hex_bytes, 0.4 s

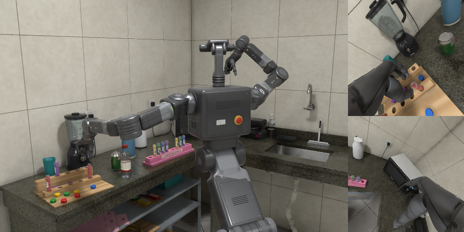R 368 141 2123, 0 100 0, -40 0 92, 96, tips 15 -12 123, 21 106 124, 4 106 125, -13 107 122, -28 104 102. L -455 535 1610, 0 100 1, 60 0 -80, 34, tips 15 -22 125, 24 -71 125, 7 -71 125, -10 -41 66, -22 -39 59. Base. Camera 681, 0 19 98, 100 1 0

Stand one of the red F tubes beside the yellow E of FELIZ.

7F68078058008008000008008008008008008008008008008008008008008008007ED8059D57F57ED800A5B800800800800800800800800800800800800800800800800800800
